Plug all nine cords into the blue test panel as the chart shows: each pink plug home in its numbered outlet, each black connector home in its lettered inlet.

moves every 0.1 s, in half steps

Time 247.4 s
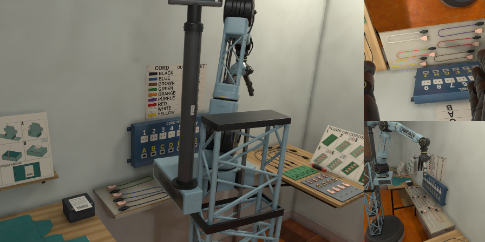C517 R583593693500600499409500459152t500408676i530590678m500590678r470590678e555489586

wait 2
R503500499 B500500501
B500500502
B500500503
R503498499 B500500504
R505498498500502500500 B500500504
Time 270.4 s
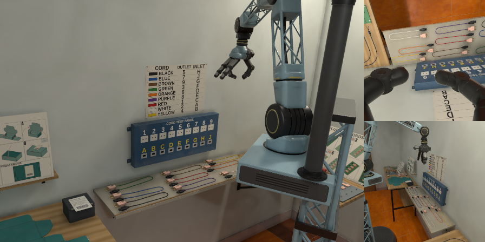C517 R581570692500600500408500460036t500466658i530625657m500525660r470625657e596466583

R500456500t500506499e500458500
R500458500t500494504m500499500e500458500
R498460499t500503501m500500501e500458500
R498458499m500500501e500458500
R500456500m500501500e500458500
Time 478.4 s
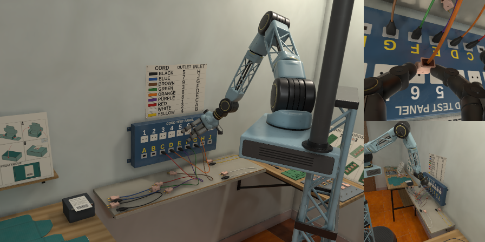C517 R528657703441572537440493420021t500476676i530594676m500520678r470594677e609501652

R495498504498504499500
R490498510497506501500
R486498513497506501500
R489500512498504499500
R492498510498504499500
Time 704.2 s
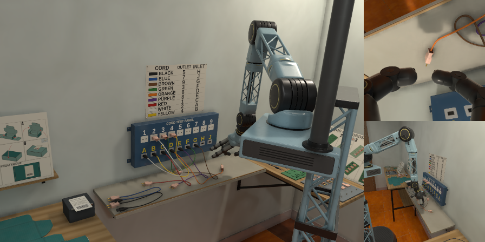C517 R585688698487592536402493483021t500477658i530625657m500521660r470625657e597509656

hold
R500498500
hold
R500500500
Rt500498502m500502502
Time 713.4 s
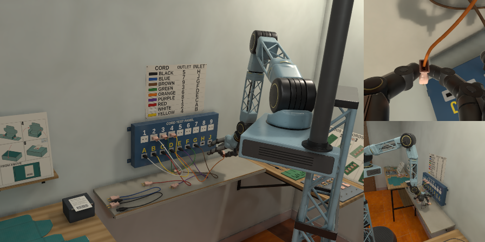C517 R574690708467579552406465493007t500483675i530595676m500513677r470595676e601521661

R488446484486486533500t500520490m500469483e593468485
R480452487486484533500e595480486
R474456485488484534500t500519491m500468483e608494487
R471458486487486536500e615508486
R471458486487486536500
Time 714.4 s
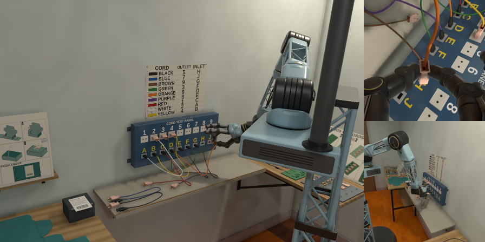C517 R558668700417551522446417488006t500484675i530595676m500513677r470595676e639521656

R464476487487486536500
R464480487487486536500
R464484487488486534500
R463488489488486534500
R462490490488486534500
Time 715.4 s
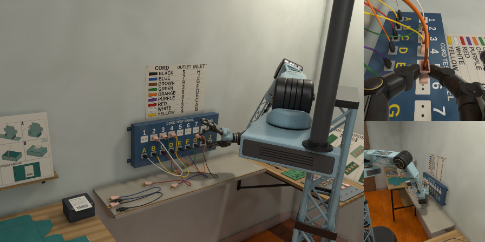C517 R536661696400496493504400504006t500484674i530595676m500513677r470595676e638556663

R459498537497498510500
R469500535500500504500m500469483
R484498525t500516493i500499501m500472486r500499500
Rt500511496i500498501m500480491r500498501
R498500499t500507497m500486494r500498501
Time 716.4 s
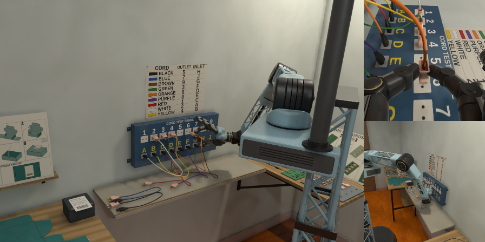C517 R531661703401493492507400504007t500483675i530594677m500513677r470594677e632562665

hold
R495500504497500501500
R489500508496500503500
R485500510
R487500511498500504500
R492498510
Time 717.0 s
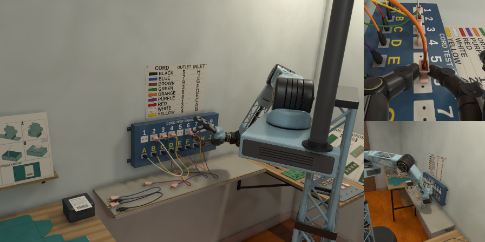C517 R528661705401491492508401506007t500483675i530594677m500513677r470594677e630564665

R495500509
R496498507
R494500506
R493500508
R493500508
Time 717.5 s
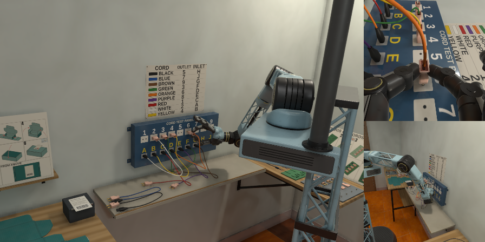C517 R527661707401491492509401506007t500483675i530594677m500513677r470594677e628565666

Re503504499
Rt500510496m500484493
Rt500512495m500481491
Rt500514494m500478489
Rt500517492i500500499m500473486
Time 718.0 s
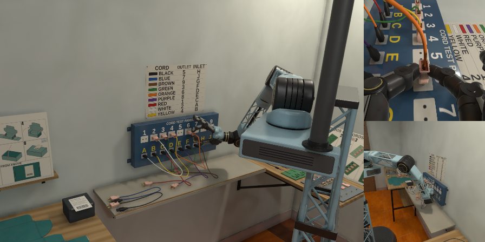C517 R526661708401491492509401506007t500483675i530594677m500513677r470594677e629566666

R494500506t500519491m500470484
R491500511t500520491m500469483
R488500514i500501500
R487500511
R487500511
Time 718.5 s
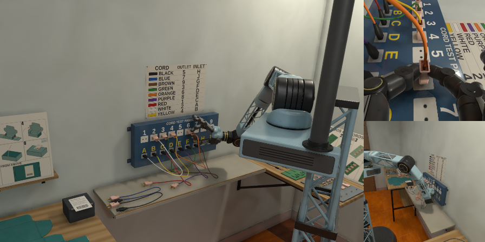C517 R525661709401491492509401506006t500484674i530595676m500513677r470594677e627567666

R485500515
R484498516
R487498516
R491498511498502499500
R495500509
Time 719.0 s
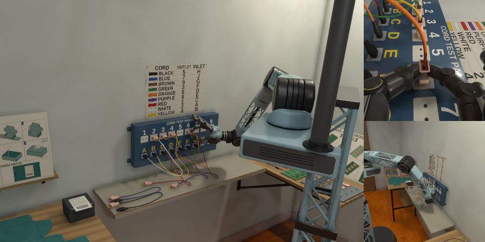C517 R524661710401491492509401507005t500484674i530595676m500513677r470595676e626567666

hold
hold
R496500507t500510496m500484493
R497500505t500501500m500499500r500501500
Rt500499500m500501500r500501500
Rr500499500
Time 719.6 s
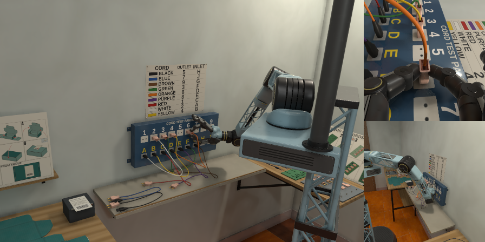C517 R524661711401491493509401507009t500483675i530595676m500515677r470597676e626567666

R496498503t500499500r500499500
R502498501m500500499
R524500502t500495500i500502499m500504500r500501500
R548500499502500496500t500489500i500515492m500511500r500507496e530492496
R566480479510498490500t500488500i500519489m500512501r500520488
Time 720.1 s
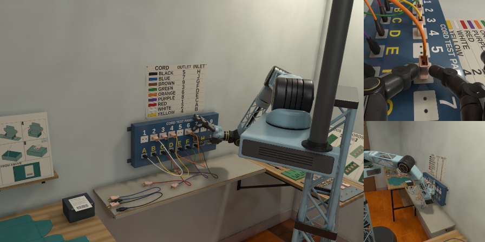C517 R529661711401492493508400506017t500478675i530598675m500519677r470598675e629566666

R569458458519498483500t500492501i500519488m500509501r500523485e552398485
R560446449523498479500t500497501i500516489m500504501r500519487e556376476
R553446442525496475500i500512491r500511491e545376472
R532452442526496473500i500508493r500506495
R508458440526496473500
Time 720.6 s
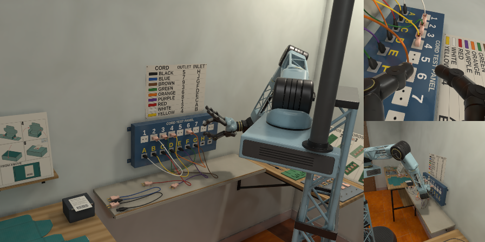C517 R544649698401513493488402485034t500470676i530622659m500527678r470622659e641536659

R484468438526494473500i500503497r500502498
R468476439527494472500
R456480439527496472500i500505496e472410473
R452480439526496473500i500505496
R452480439526496473500
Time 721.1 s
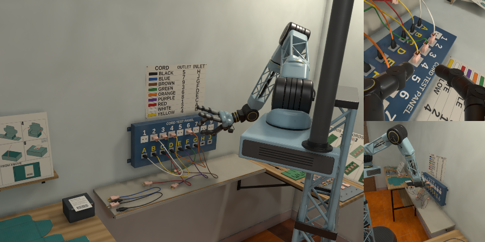C517 R535643682408538497466414461033t500471676i530623658m500527678r470624657e635510652

R452482439527498472500i500501499
R452484439527498472500i500501499e471434470
R452484439526498473500
R451488443523498479500i500502498
R451494448520498481500
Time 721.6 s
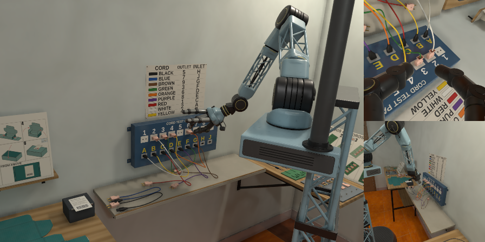C517 R522639666419559507449437442033t500471676i530623659m500527678r470624657e626493645

R453498453517498482500
R452500455517498482500i500503497e402458478
R448504453516498484500i500503497e403468481
R446506452515498485500e401474482
R443508455515500485500e395478479
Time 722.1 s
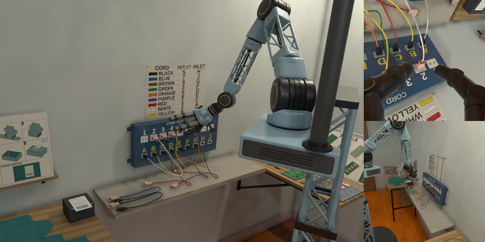C517 R509640654429569515442455432033t500471676i530622659m500527678r470624657e601484641

R439512453515500485500e390484476
R437512449515500485500e387490472
R435514448516500484500e388494468
R435516448516500484500e389498466
R431520448517500486500e392508468
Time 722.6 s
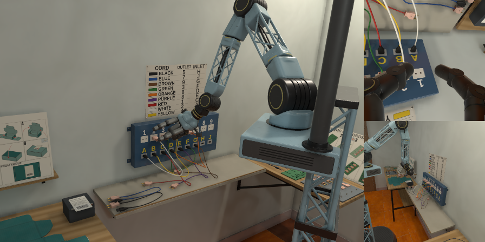C517 R492644641439575524438473426033t500471676i530622659m500527678r470624657e573482634

R427534446517498486500e393530479
R426554448517494486500e395554495
R435572457516492491500e397574505
R447586468514490496500t500498500m500502500e406590512
R461596479509490500500t500494500m500506500e426604526
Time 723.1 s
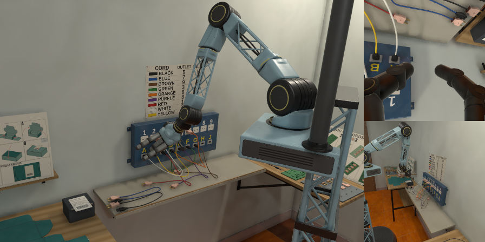C517 R476657630444577532440489421033t500471676i530622659m500527678r470624657e546498633

R470602488508488502500t500491500m500509500e447614534
R473606492507486504500t500489500m500511500e457618536
R473606492506486506500t500490500m500509500e461620529
R474604490506488506500e468618526
R474602493504488505500e475616520
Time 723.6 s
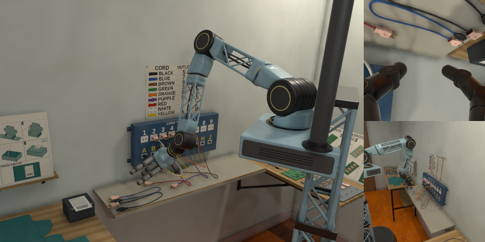C517 R467688626439573530451495413058t500458676i530622659m500540678r470624657e533529641

R475598504504488505500e481608514
R480588519504488505500e492594514
R490566543504492502500e512568520
R498542561502496501500e528540527
R502522567
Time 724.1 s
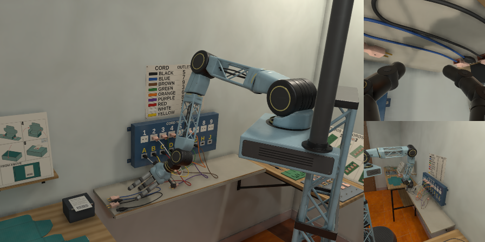C517 R463708633435571527459497409060t500457676i530622659m500541678r470624657e532550645

R505510565
R506506563
R505504565e536506522
R505506565
R506506560
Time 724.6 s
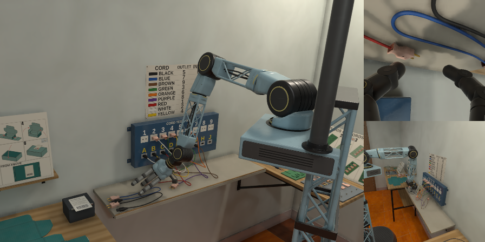C517 R464711650435571527459497409060t500457676i530622659m500541678r470624657e541551651

R504504555
R503504540
R503502524
hold
hold
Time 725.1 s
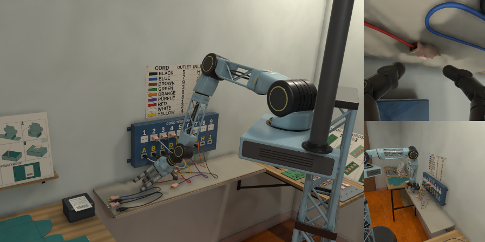C517 R465712660435571527459497409060t500457676i530622659m500541678r470624657e545552653

hold
hold
R496516500500502500500
R491532500502504501500
R491538500
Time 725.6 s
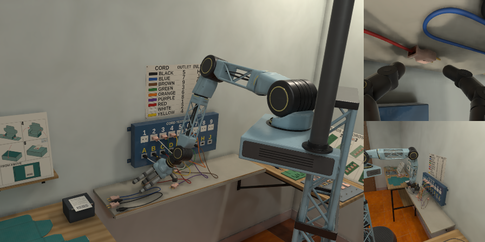C517 R464715659435570528458497409060t500457676i530622659m500541678r470624657e543556652

R497530501
R503516499
R503506499i500502498
Rt500503500m500496500
Rt500507500m500493500
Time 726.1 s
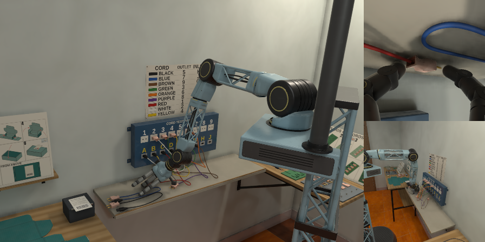C517 R463718660435570529457497410060t500457676i530623658m500540678r470624657e542559652

Rt500510500m500490500
Rt500512500m500488500
Rt500512500m500495500
Rt500505500m500495500
Rt500506500m500496500
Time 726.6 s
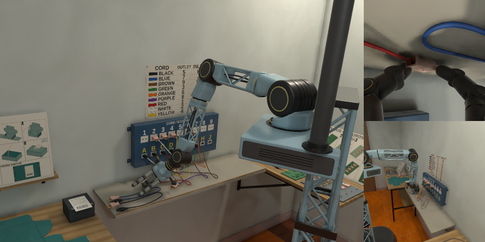C517 R463718660435570529457498410038t500468676i530623658m500529678r470624657e542559652

Rt500503499i500501499m500495499
Rt500509498i500498501m500488497r500498502
Rt500514496i500494505m500481493r500495505
Rt500515496i500491508m500480493r500493506
Rt500515496i500490508m500480493r500492506
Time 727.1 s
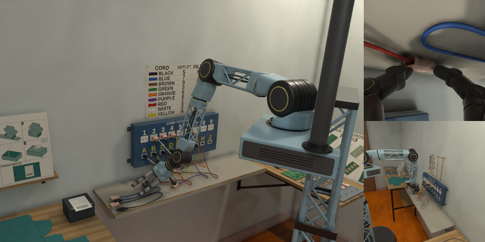C517 R463718659435570529457497410031t500470676i530620661m500524678r470621660e542559652

R500506500501500498500i500490508r500492506
Rr500492506
Rr500492505
Ri500489508m500481493r500492505
Rt500513496r500492505
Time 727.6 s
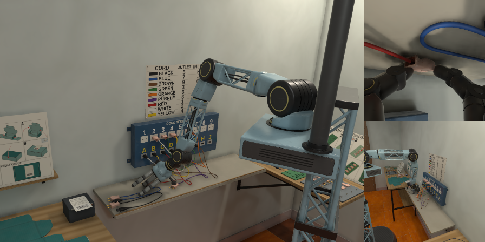C517 R463718659435571528457496410031t500471676i530618663m500525678r470608669e542559652

Rr500492505
R498502499i500491506r500492505
R491494495i500492506m500482494r500492504e491498495
R486488492i500492506e487490491
R484484491i500492505r500496502
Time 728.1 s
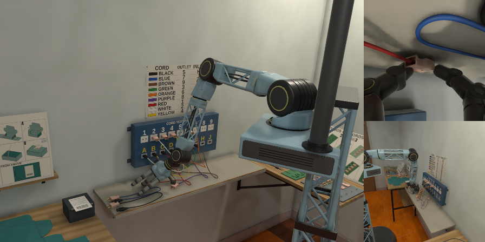C517 R462717658435571528457497410031t500471676i530612667m500525678r470597675e542558652

R489486491i500494504r500497501
R493490496
Rt500511497i500494503m500484495
Rt500507498i500496502m500489497
Rt500505499i500497502m500492498
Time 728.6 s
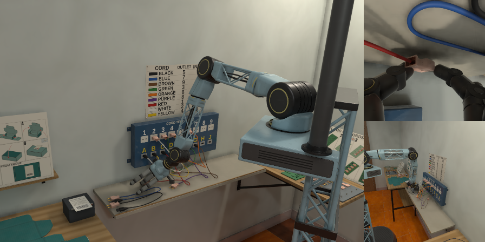C517 R460715657435570529457498410031t500471676i530603673m500525678r470594676e539556650

R490496492496504498500i500497502r500502499
R472490480489510494500i500497501r500503499
R455488466486512492500t500506498i500500499m500491497
R448490458486512492500t500508498i500500499m500489497r500501500
R450498459489512491500i500497501m500488496r500499501e447486459
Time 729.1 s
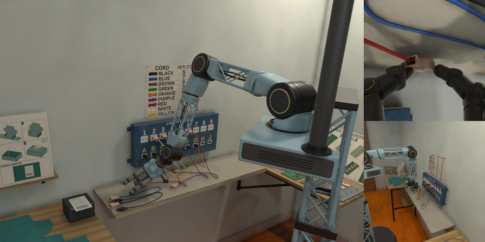C517 R452714651440575527450492414032t500470676i530601673m500525678r470597675e531552644

R451504461492508493500t500509498i500494503m500486496r500498501e449500460
R460514469495504497500t500510497m500485495e458510468
R476522482t500511497m500484494e470516476
R490520492t500509497i500501499m500486495r500502499e485518490
Rt500502499i500513493m500495498r500514492e496510498
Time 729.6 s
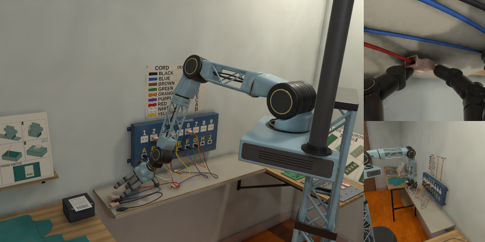C517 R444717645443578527446489416031t500471676i530596676m500525678r470595676e522554638

Rt500495500i500523486m500506500r500524486
R498504499501500498500t500492500i500521487m500510500r500522486
Rt500491500i500517488m500511500r500516489
Rt500491501i500510492m500507500
R502502501t500492501m500502500
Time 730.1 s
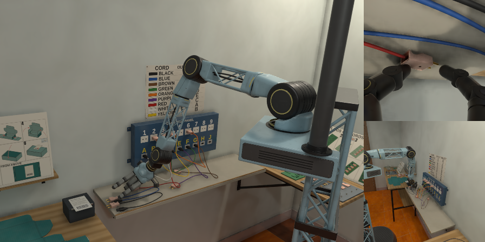C517 R444718644444578527446490416047t500465675i530623659m500536678r470619662e522554637

Rt500493501r500505496
Rt500493501r500505496
Ri500502498
hold
hold
